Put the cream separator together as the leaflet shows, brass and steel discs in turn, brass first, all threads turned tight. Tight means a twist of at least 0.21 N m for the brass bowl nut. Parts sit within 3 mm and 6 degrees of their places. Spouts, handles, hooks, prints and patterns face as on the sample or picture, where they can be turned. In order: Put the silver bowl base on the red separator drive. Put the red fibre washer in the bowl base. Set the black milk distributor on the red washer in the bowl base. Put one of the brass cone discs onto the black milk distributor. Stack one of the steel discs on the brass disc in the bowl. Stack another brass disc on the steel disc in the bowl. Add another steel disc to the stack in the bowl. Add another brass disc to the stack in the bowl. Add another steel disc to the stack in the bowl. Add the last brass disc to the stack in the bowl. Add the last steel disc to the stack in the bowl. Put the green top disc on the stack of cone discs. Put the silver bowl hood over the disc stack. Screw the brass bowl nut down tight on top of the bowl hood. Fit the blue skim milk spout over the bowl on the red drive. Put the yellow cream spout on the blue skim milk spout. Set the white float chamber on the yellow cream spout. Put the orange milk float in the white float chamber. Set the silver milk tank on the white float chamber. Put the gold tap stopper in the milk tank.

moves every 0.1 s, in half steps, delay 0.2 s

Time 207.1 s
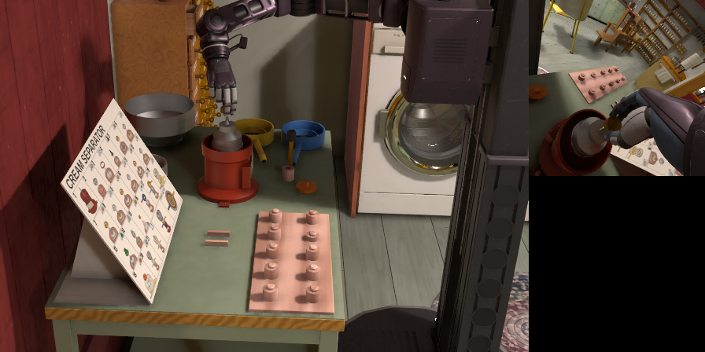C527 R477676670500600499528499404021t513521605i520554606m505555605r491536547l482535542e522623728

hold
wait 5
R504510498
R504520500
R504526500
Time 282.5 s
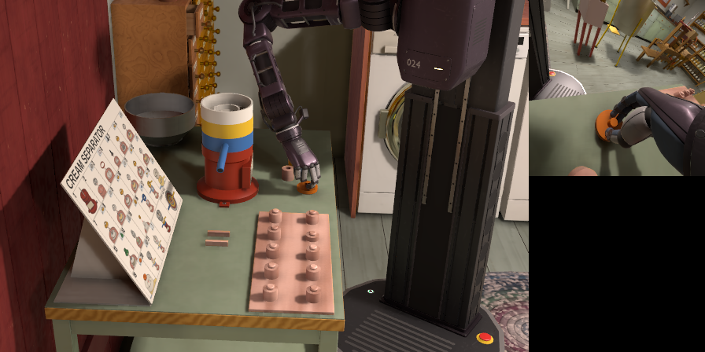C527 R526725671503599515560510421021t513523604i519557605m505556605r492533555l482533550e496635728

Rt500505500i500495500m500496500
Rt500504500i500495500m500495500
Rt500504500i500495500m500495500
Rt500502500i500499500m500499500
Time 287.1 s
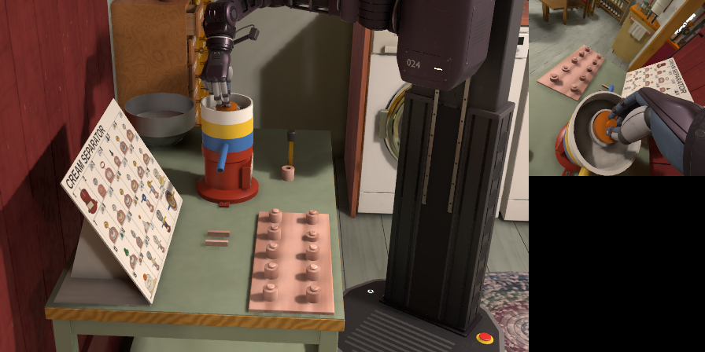C527 R476670671513599507476510403010t512528604i520551606m505550605r491535548l482535543e506623749

R468480549502538502500t500489500i500511500m500511500r500499503l500499503
R465490553502540502500r500499505l501499505
R465500553504540502500i500501500
R465506551504540504500r500500504l501499503
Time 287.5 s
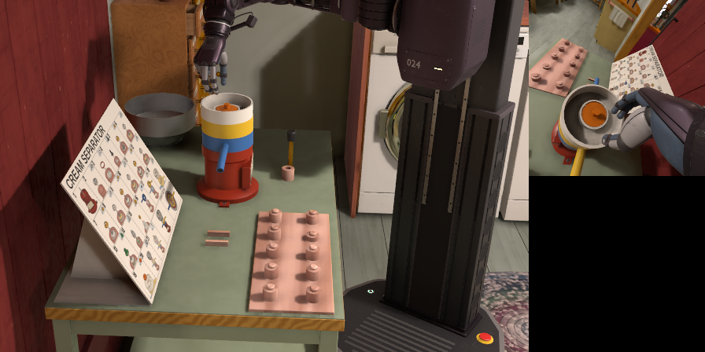C527 R471665679513599505455511411038t512515604i520565605m505565605r491534551l482534546e509622753

R465512551504540504500r500500502
R465516551502538504500l500500501
R465520551502538502500
R468524549502538502500
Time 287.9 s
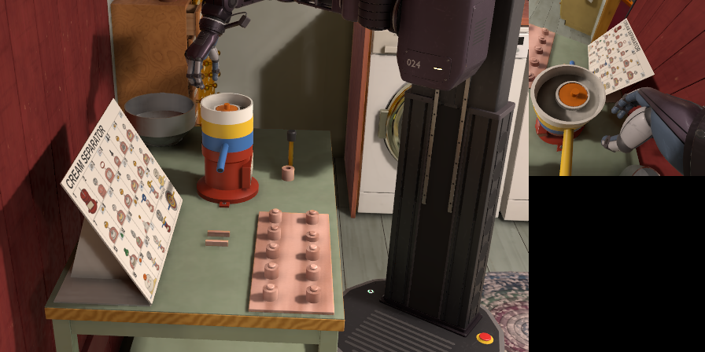C527 R463666690512599503431511428039t512514604i520565605m505565605r492534555l482533549e514622758

R468526547504540504500
R468528547504540504500
R470528546502540504500
R470530546502540504500
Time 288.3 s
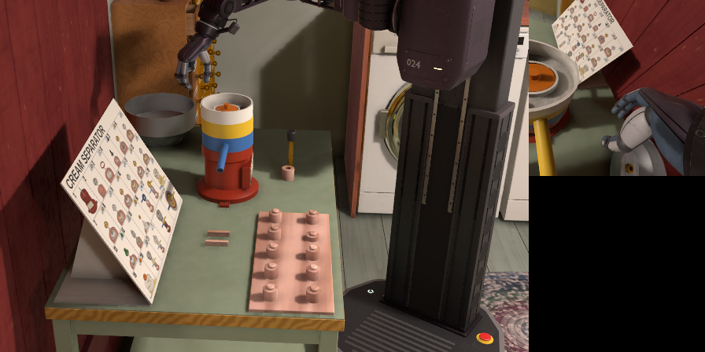C527 R456672701511599501414510451039t512514604i520565605m505565605r492534555l482533550e517621761

R470532544504540502500
R470534542504540502500
R472536542502538502500
R472536542502538504500
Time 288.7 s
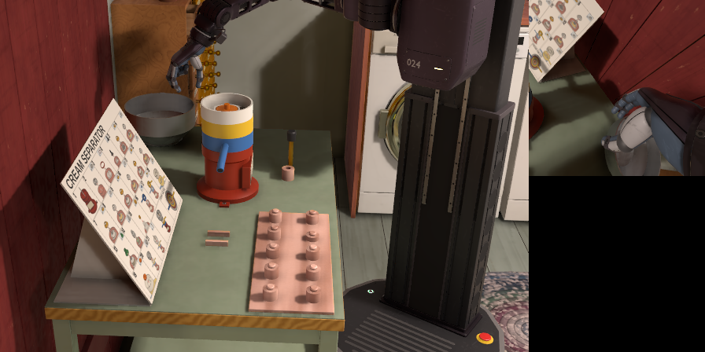C527 R449678711510600500403509478039t512514604i520565605m505565605r492534555l482533550e518621761

R472536542504540504500
R472538540504540504500
R472538540502540502500
R473538538502538502500
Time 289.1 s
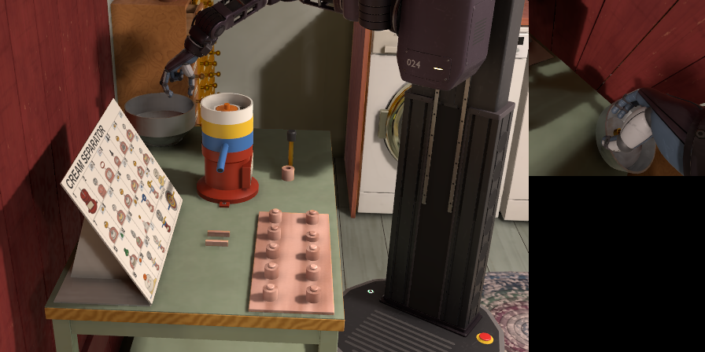C527 R443686720507600499400507506039t512514604i520565605m505565605r492534555l482533550e516621760

R475538538504538504500
R476540540504540504500
R475540538502540504500
R475540536502538502500
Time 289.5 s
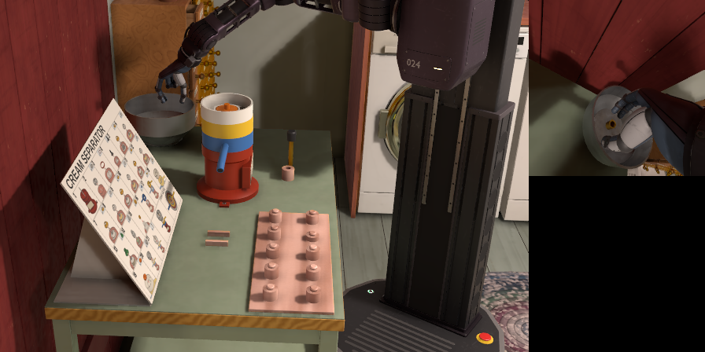C527 R437695729505600498406505534039t512514604i520565605m505565605r492534555l482533550e511622755

R475540538504540502500
R477540538504540502500
R477542536504540504500
R477538534504538504500
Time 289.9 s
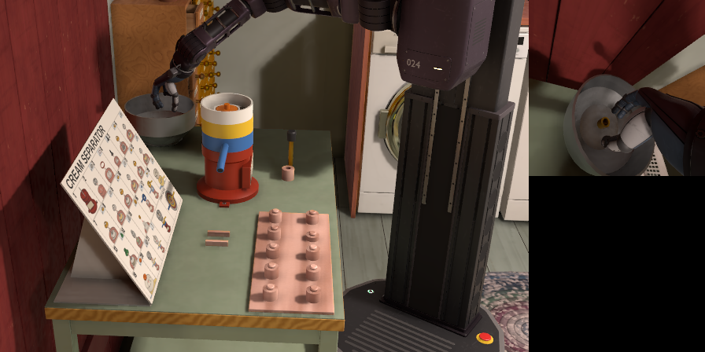C527 R431704737503600498420503560039t512514604i520565605m505565605r492534555l482533550e505625748

R481530529502530504500
R488520519502520502500e480518458
R495510510502510502500
hold
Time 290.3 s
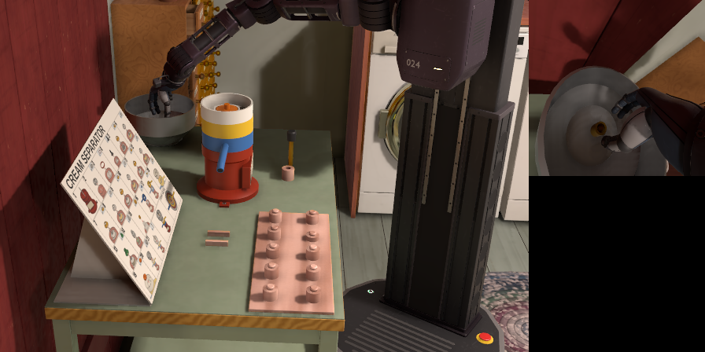C527 R427711744500600499437501577039t512514604i520565605m505565605r492534555l482533550e499630738

hold
R504498498500500500500
hold
hold
R504496500
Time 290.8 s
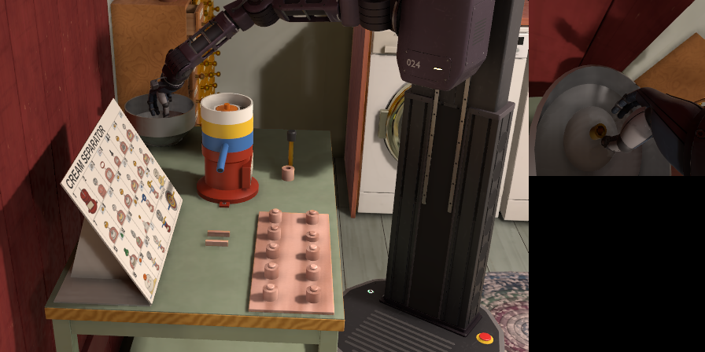C527 R426712745500600500439500579039t512514604i520565605m505565605r492534555l482533550e498631735

hold
hold
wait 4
R502522498
R502544496
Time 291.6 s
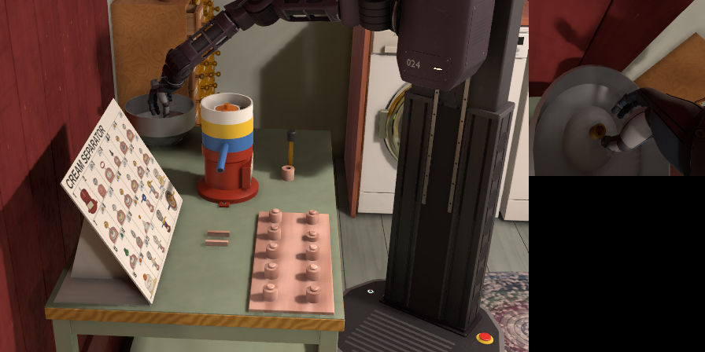C527 R426712745500600500439500579039t512514604i520565605m505565605r492534555l482533550e498631735

R502554496
R502548496
R502528496
hold
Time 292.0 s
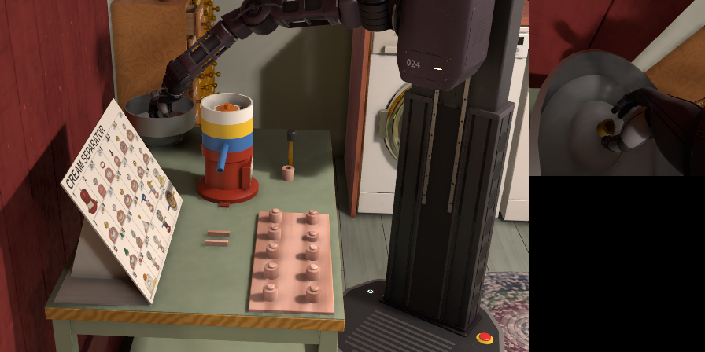C527 R426721745500600500439500579039t512514604i520565605m505565605r492534555l482533550e497636730

hold
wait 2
Rt500506500i500495500m500495500
Rt500512500i500488500m500489500
Rt500512500i500488500m500489500
